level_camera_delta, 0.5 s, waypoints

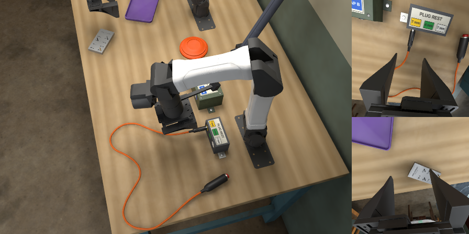R -230 933 971, -2 100 -4, 27 -4 -96, 75. L 45 931 503, 17 99 3, 26 -2 -97, 53. Camera 1051, -1 88 48, 100 1 0

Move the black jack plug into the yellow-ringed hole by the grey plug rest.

L505495499499500497500
